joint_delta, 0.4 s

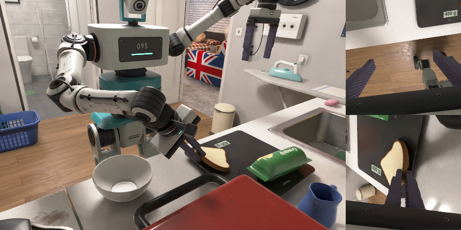R joints 72 23 -55 54 98 -83 24, 609 -71 66, 0 67 -74, 0 -74 -67, 8. L joints 142 39 -126 73 -54 103 -155, 481 314 305, 0 0 -100, 0 -100 0, 128. Torso joints 378. Camera 996 -478 438, -72 56 -41, 59 80 6

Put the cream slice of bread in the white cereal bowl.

R544523523521513445535501 L499500500499500500499500
